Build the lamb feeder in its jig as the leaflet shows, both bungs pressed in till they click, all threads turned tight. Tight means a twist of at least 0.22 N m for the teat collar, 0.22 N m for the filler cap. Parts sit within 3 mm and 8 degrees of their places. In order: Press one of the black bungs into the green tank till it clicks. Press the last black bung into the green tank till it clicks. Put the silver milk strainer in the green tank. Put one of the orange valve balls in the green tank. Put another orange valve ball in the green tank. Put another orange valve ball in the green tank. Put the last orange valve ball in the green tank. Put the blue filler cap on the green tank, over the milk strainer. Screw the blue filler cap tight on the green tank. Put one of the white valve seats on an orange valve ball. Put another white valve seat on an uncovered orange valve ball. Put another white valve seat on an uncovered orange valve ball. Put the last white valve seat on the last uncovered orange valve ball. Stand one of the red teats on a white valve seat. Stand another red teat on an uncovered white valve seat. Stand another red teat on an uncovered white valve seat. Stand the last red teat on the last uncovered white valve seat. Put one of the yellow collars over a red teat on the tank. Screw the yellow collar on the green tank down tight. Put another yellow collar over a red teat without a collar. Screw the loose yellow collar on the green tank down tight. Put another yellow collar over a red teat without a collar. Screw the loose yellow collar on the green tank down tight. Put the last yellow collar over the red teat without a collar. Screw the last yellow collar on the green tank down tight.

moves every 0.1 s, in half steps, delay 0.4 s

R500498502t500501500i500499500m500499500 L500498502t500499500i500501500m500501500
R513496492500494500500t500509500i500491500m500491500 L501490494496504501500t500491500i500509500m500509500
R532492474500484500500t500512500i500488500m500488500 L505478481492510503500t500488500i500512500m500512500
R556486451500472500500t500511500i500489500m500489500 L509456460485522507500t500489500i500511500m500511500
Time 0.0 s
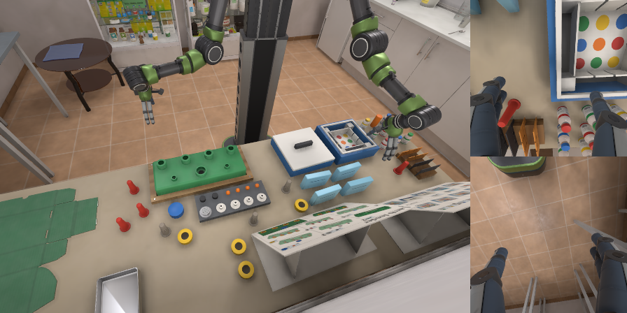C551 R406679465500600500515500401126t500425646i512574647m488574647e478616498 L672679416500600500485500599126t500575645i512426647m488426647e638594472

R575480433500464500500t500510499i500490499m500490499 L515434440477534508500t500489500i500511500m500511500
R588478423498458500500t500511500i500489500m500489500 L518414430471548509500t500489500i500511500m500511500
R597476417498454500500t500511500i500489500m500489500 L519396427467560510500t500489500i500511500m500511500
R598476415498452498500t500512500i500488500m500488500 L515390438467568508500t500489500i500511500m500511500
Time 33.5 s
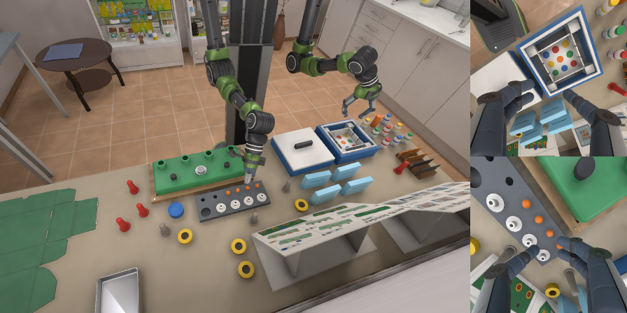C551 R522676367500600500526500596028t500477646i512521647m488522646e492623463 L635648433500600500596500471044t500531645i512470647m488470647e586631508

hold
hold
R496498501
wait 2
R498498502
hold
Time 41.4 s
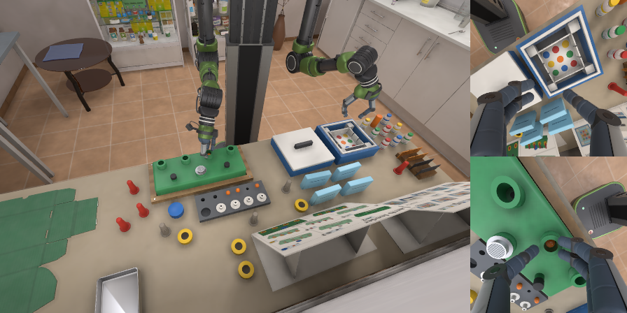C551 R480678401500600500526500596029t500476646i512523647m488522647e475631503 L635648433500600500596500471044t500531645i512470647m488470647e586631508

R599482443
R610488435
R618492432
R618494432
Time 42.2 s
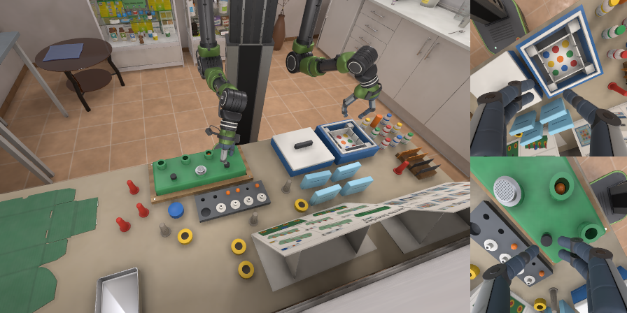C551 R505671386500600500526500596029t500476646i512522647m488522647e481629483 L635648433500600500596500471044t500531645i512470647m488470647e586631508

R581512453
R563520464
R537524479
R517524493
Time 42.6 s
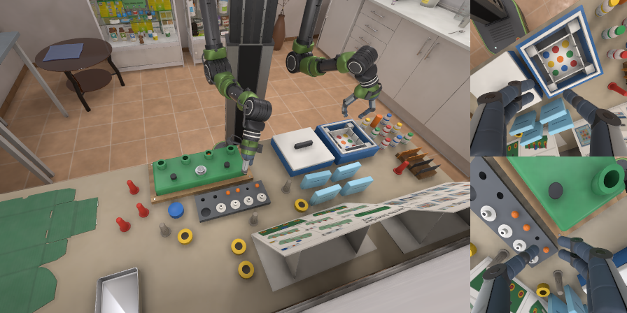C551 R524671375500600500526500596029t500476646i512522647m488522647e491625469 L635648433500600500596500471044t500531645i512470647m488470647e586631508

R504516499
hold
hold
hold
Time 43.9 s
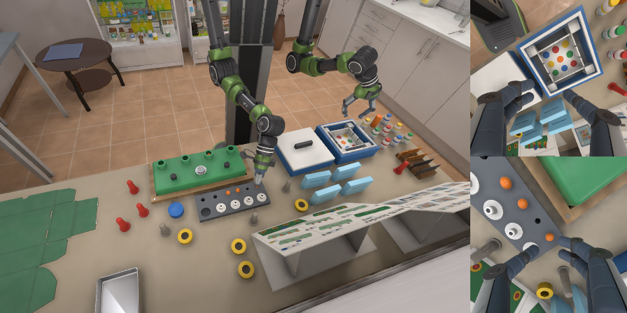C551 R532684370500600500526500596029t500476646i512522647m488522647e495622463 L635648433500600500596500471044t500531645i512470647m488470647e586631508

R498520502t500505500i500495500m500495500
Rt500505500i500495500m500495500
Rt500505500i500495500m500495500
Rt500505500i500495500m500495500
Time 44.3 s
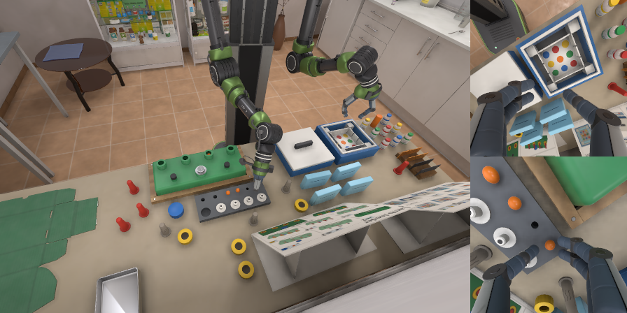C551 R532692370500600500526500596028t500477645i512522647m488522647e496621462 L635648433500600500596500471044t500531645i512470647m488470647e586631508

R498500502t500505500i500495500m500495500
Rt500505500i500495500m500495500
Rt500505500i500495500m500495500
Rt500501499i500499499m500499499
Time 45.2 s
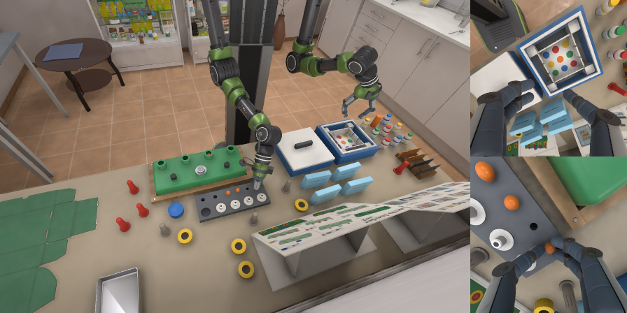C551 R532693370500600500526500596010t500486646i512513647m488513647e496621462 L635648433500600500596500471044t500531645i512470647m488470647e586631508

R498472502
R494450509
R484432521
R469424542
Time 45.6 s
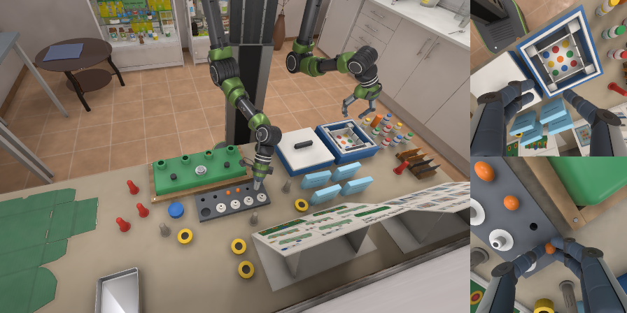C551 R532694370500600500526500596008t500487645i512512647m488512646e496621462 L635648433500600500596500471044t500531645i512470647m488470647e586631508

R453422564
R440426584
R432430596
R427434601
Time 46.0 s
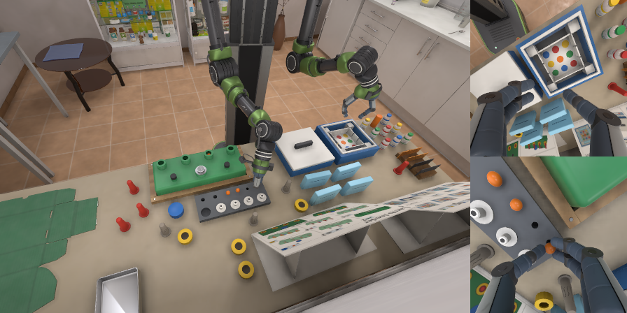C551 R531686372500600500526500596008t500487645i512512646m488512646e493623466 L635649433500600500596500471044t500531645i512470647m488470647e586631508

R425438603
R427444601
R432450596
R440462584
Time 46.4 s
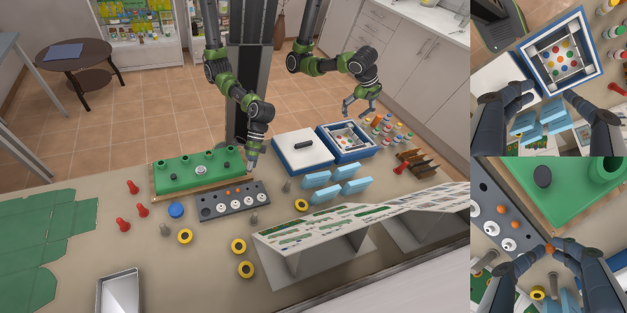C551 R522674385500600499526501596008t500487645i512512646m488512646e485629480 L635648433500600500596500471044t500531645i512470647m488470647e586631508

R450480570
R463498552
R479512530
R490514514
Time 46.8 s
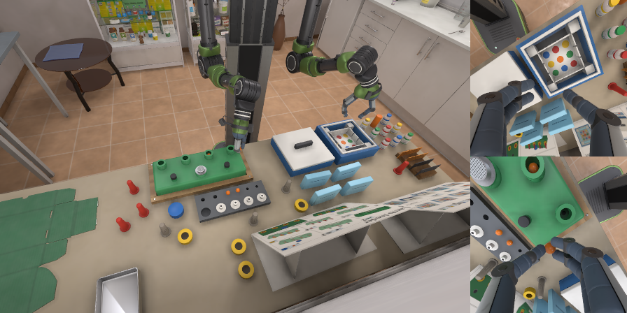C551 R510664401500600499526501596008t500487645i512512646m488512646e477631495 L635648433500600500596500471044t500531645i512470647m488470647e586631508

hold
hold
hold
R500500502
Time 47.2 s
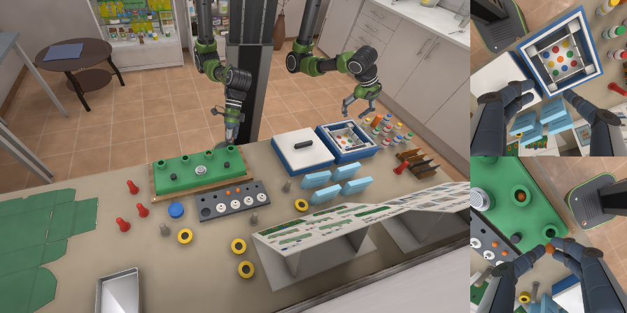C551 R504664408500600500526500596008t500487645i512512646m488512646e474631502 L635648433500600500596500471044t500531645i512470647m488470647e586631508

hold
R500504502
R500522500
R500544500
R498556500
R498556502
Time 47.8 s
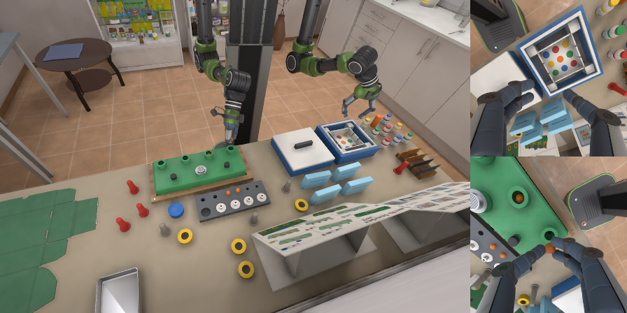C551 R504665409500600500526500596008t500487645i512512646m488512646e474631502 L635648433500600500596500471044t500531645i512470647m488470647e586631508

R498546502
R498534502t500504499i500497499m500496499
R498520502t500501500i500499500m500499500
Rt500499500i500501500m500501500
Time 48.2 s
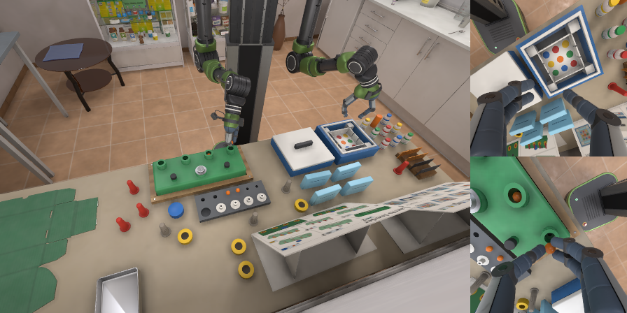C551 R504672408500600500526500596008t500487645i512512646m488512646e474631503 L635648433500600500596500471044t500531645i512470647m488470647e586631508

Rt500498500i500502500m500502500
Rt500497500i500503500m500503500
Rt500495500i500504500m500505500
Rt500491500i500509500m500509500
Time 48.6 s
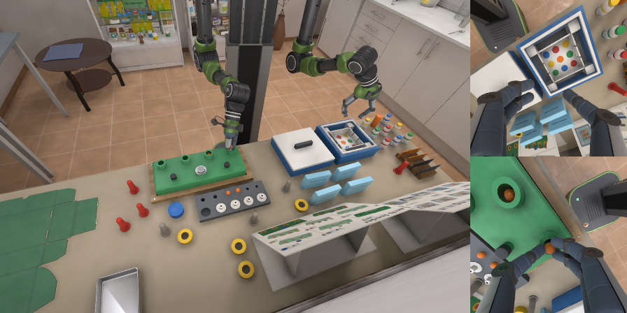C551 R504677408500600500526500596009t500486646i512512647m488513647e473630504 L635648433500600500596500471044t500531645i512470647m488470647e586631508

Rt500491500i500507500m500509500
Rt500495500i500507500m500508500
Rt500499500m500506500
Ri500503500m500502500
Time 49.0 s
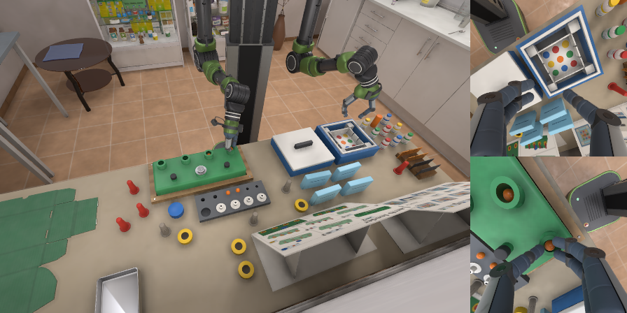C551 R504678408500600500526500596016t500483645i512516647m488516647e473630504 L635648433500600500596500471044t500531645i512470647m488470647e586631508

Ri500501500m500498500
Ri500499500m500497500
Rm500497500
hold
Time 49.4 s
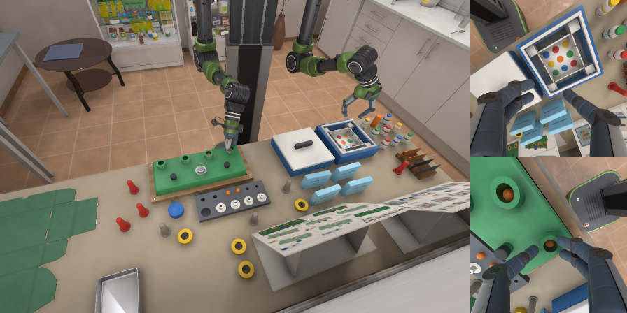C551 R504678408500600500526500596031t500476645i512523647m488525647e473630504 L635648433500600500596500471044t500531645i512470647m488470647e586631508

hold
R500480490
R500462476
R498458445
R495468418
R492480392
R491488376
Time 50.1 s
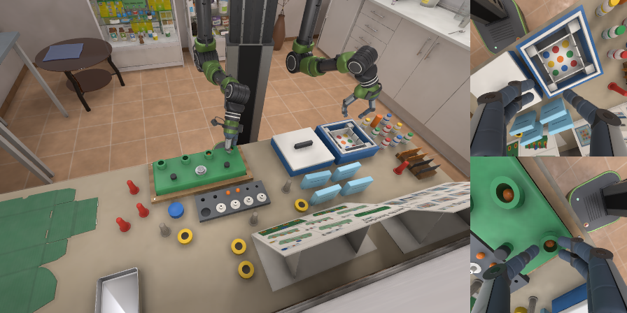C551 R504676408500600500526500596029t500477645i512522646m488522647e474631502 L635648433500600500596500471044t500531645i512470647m488470647e586631508

R492492369
R492496369
R492498377
R492504390
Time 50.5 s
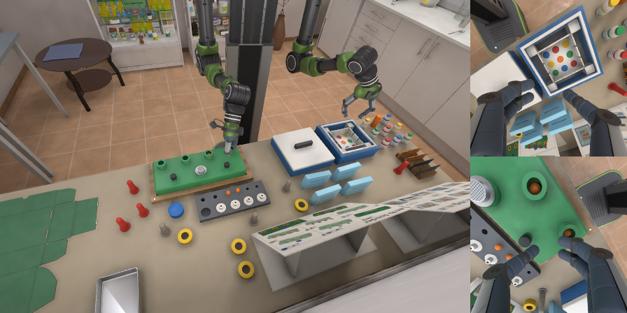C551 R504671394500600500526500596029t500477645i512522646m488522647e480630488 L635648433500600500596500471044t500531645i512470647m488470647e586631508

R494512412
R496520434
R497524462
R497524482
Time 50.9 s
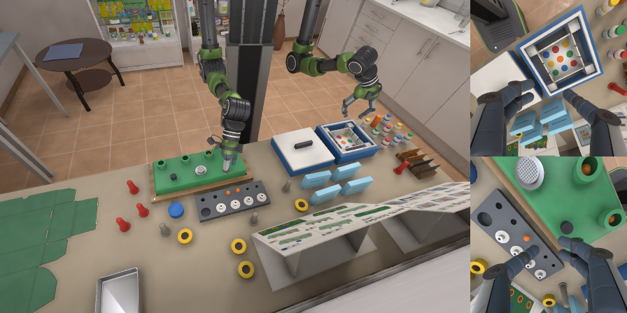C551 R503671372500600501526499596029t500477645i512522646m488522647e484626470 L635648433500600500596500471044t500531645i512470647m488470647e586631508

hold
hold
hold
R500500502
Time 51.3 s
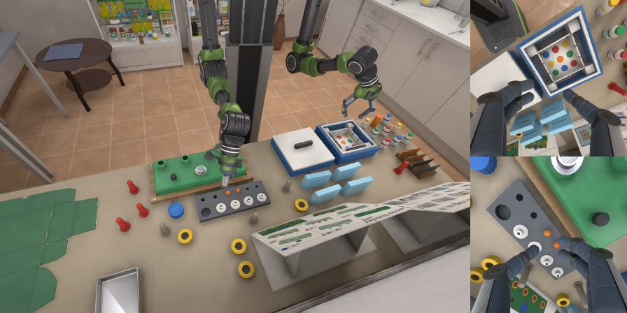C551 R502675361500600501526499596028t500477645i512522646m488522647e485623462 L635648433500600500596500471044t500531645i512470647m488470647e586631508

hold
hold
hold
R500520502
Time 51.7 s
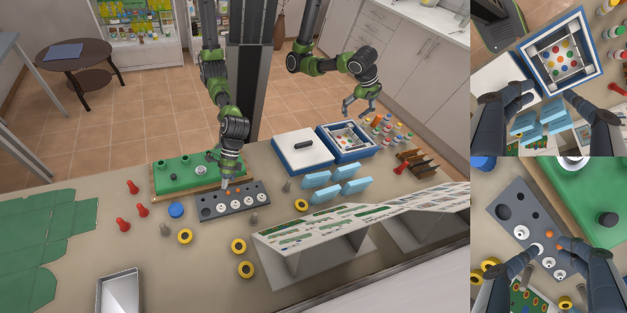C551 R502676361500600500526500596028t500477645i512522646m488522647e485623462 L635648433500600500596500471044t500531645i512470647m488470647e586631508

R500542502
R500562502
R500564502
R498560502
R498552502
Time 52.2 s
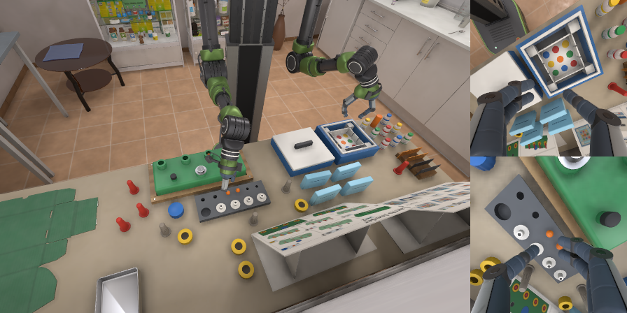C551 R502679361500600500526500596028t500477645i512522646m488522647e485623462 L635648433500600500596500471044t500531645i512470647m488470647e586631508

R498542502
R498530502t500504500i500496500m500496500
R500518502t500505500i500495500m500495500
R500510502t500505500m500495500
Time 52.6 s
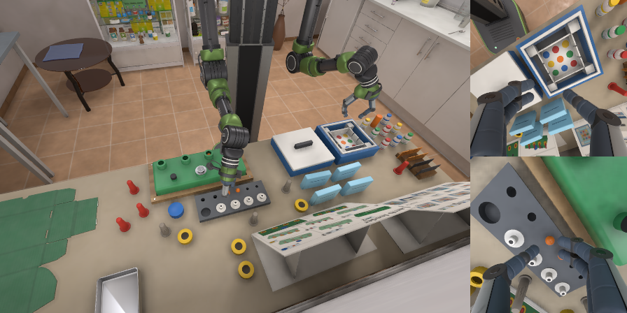C551 R502689361500600500526500596028t500477645i512522646m488522647e486623461 L635648433500600500596500471044t500531645i512470647m488470647e586631508

Rt500505500i500495500m500495500
Rt500505500i500495500m500495500
R498500502t500505500i500495500m500495500
Rt500505500i500495500m500495500
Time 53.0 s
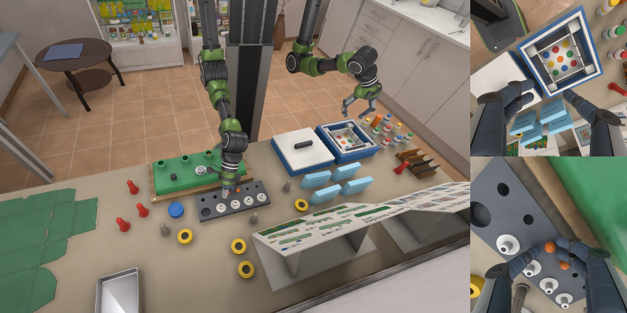C551 R502693361500600500526500596020t500481645i512518646m488518647e486622461 L635648433500600500596500471044t500531645i512470647m488470647e586631508

Rt500505500i500501500m500495500
Rt500499500i500501500m500495500
Rt500502499i500497499m500499499
Rt500505498i500493498m500497498
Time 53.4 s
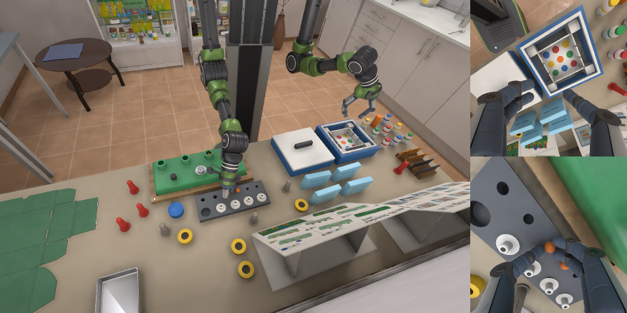C551 R502693361500600500526500596010t500486646i512514647m488512647e486622461 L635648433500600500596500471044t500531645i512470647m488470647e586631508

Rt500508497i500493498m500496498
Rt500507497i500495498
R498490502i500495498m500495498
R496472503
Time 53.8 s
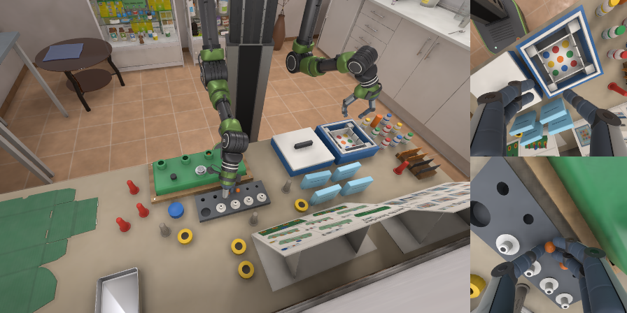C551 R502693361500600500526500596009t500486645i512514647m488511647e486622461 L635648433500600500596500471044t500531645i512470647m488470647e586631508

R485452507i500494498
R464436515500504500500
R440428525500508500500
R417422534500512500500
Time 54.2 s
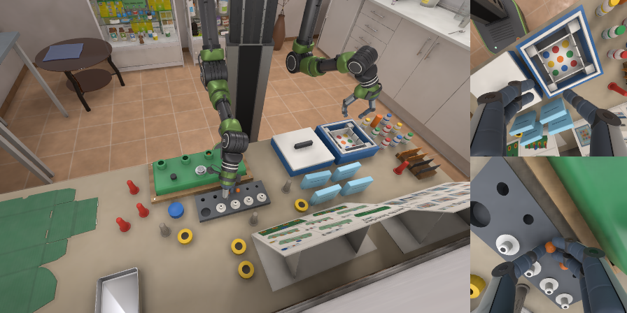C551 R502692361500600500526500596008t500488645i512514647m488511646e486623461 L635648433500600500596500471044t500531645i512470647m488470647e586631508

R399422539500514500500
R388422543500516502500
R384428546502518502500
R380434546502518502500
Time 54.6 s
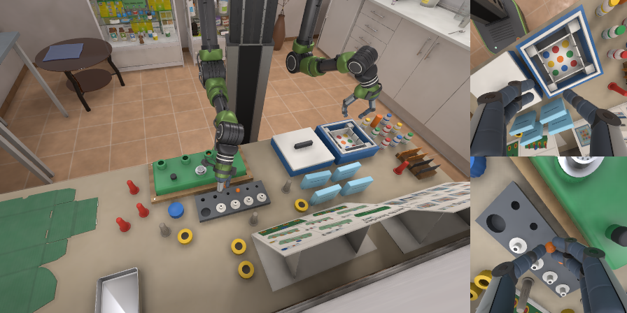C551 R494681364500600500530500595008t500488645i512514647m488511646e482625466 L635648433500600500596500471044t500531645i512470647m488470647e586631508

R378442547502520500500
R375450549500522500500
R371460550500524500500
R369470552500526502500
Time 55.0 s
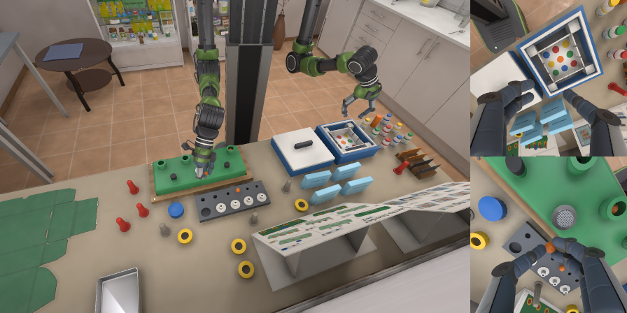C551 R476669371500600500539500592008t500488645i512514647m488511646e478627472 L635648433500600500596500471044t500531645i512470647m488470647e586631508

R371478550500526502500
R378488547500524502500
R394498542500520502500
R415512534502516502500
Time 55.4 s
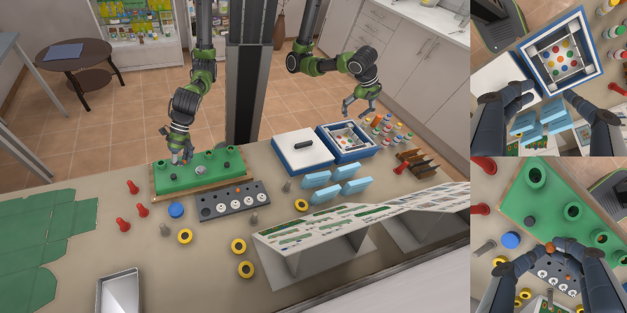C551 R455662378500600500550500586008t500488645i512514647m488511646e473628477 L635648433500600500596500471044t500531645i512470647m488470647e586631508

R442520525500512502500
R468524514
R487520506
hold
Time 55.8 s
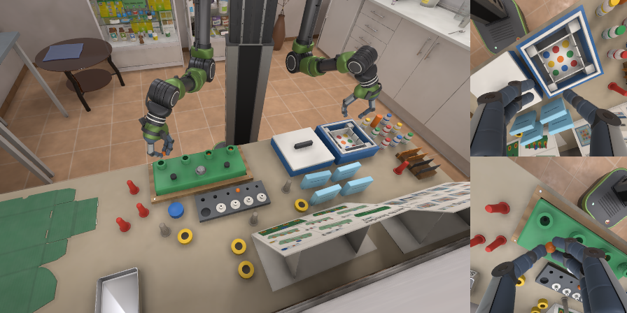C551 R436661385500600500561500579008t500488645i512514647m488511646e471629479 L635648433500600500596500471044t500531645i512470647m488470647e586631508

R500504502500500500500
hold
hold
hold
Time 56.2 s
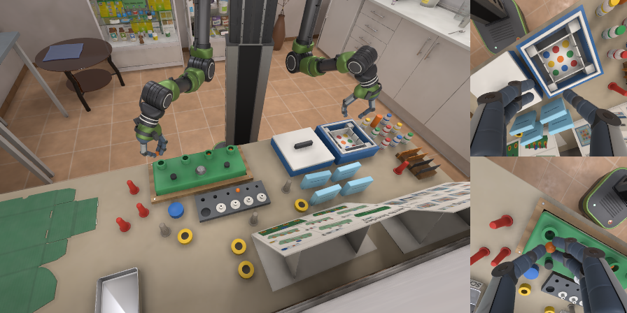C551 R432665387499600500563500578008t500488645i512514647m488511646e470629480 L635648433500600500596500471044t500531645i512470647m488470647e586631508

hold
hold
R502498502
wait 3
R502522502
R502544500
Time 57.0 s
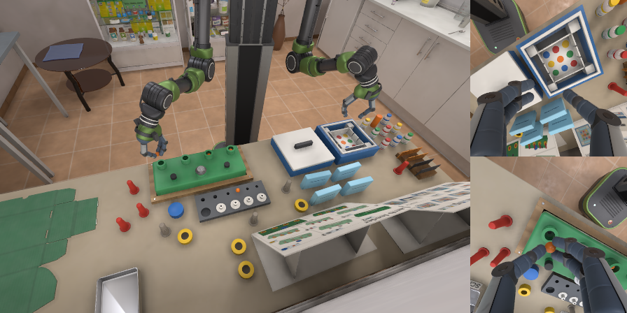C551 R432665387500600500563500578008t500488645i512514647m488511646e470629480 L635648433500600500596500471044t500531645i512470647m488470647e586631508

R502558502
R502556500
R500544502
R500532502t500504499i500495498m500497499
R500518502t500501500i500498500m500499500
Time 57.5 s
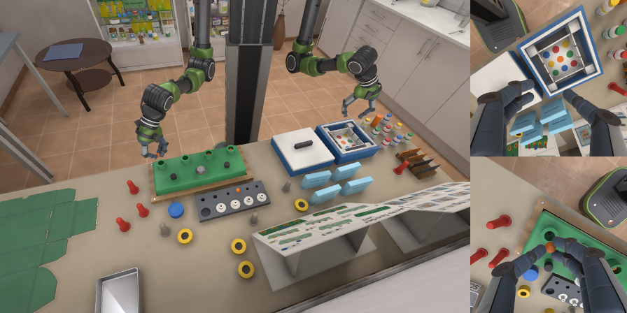C551 R433669386500600500563500578008t500488645i512514647m488511646e470629481 L635648433500600500596500471044t500531645i512470647m488470647e586631508

Rt500499500i500501500m500501500
Rt500498500i500502500m500502500
Rt500497500i500504500m500504500
Rt500496500i500505500m500505500
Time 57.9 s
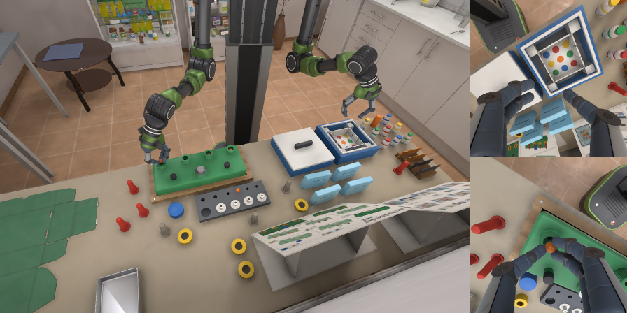C551 R433677386500600500563500578008t500487645i512514647m488511646e471629482 L635648433500600500596500471044t500531645i512470647m488470647e586631508

Rt500493500i500507500m500509500
Rt500493500
hold
hold
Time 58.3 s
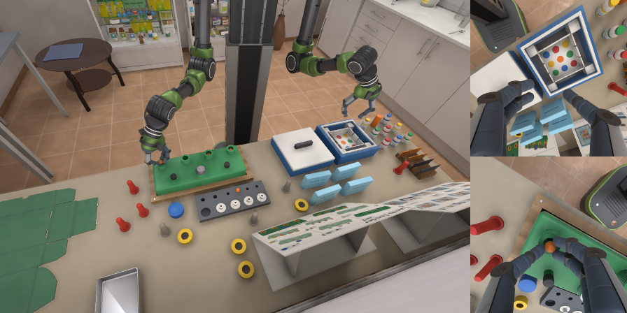C551 R433677386500600500563500578013t500485645i512517647m488513646e471629482 L635648433500600500596500471044t500531645i512470647m488470647e586631508

Ri500499500
Ri500499500
hold
hold
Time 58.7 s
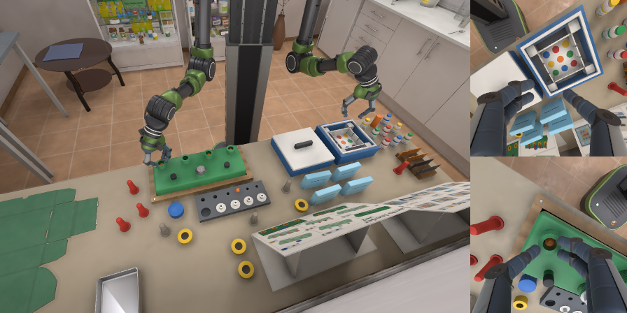C551 R433677386500600500563500578028t500477645i512522647m488522646e471629482 L635648433500600500596500471044t500531645i512470647m488470647e586631508

R510480500
R526462495
R556458486
R585468476
R610482470
R622490467
R630494466
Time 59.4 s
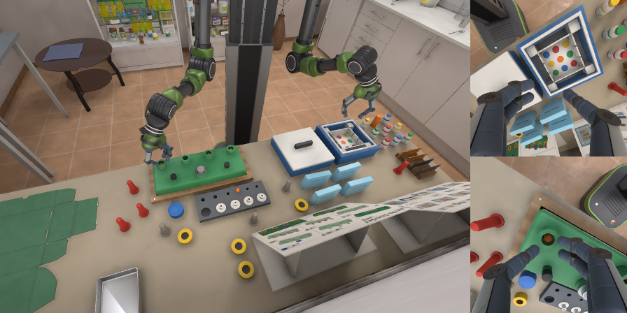C551 R436673385500600500563500578028t500477645i512522647m488522646e471629482 L635648433500600500596500471044t500531645i512470647m488470647e586631508

R632496466
R632496466
R632498464
R632498464
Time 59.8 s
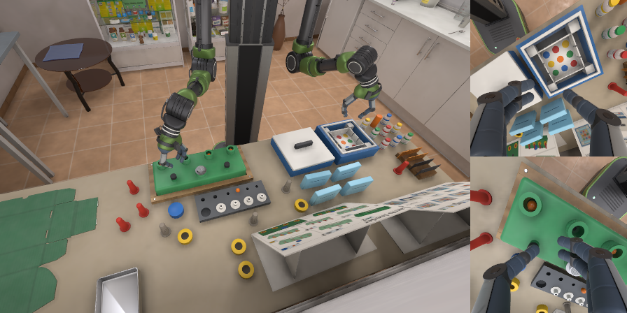C551 R455671380499600500563500578028t500477645i512522647m488522646e474629479 L635648433500600500596500471044t500531645i512470647m488470647e586631508

R632498464
R632498466
R630498466
R622500467
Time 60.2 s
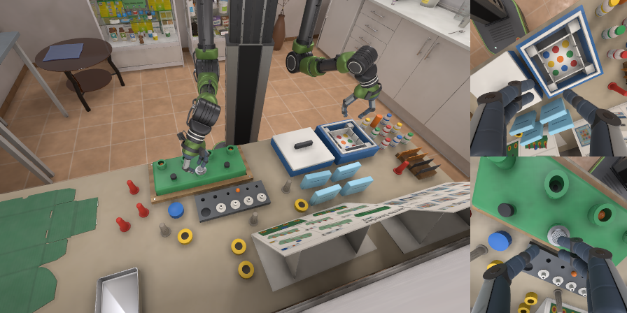C551 R477671374499600500563501578028t500477645i512522647m488522646e479627473 L635648433500600500596500471044t500531645i512470647m488470647e586631508

R611504472
R589514478
R568522483
R541526490
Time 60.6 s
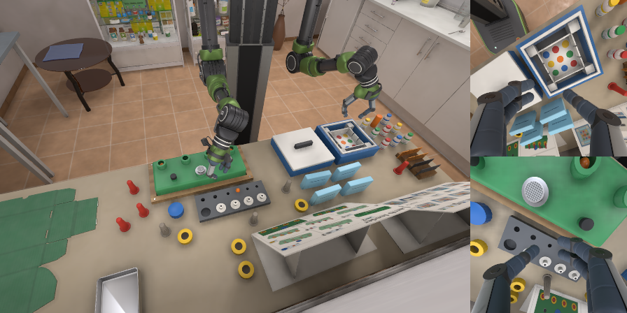C551 R499671368499600500563500578028t500477645i512522647m488522646e486624464 L635648433500600500596500471044t500531645i512470647m488470647e586631508

R518524497
hold
R500508502
R498502502
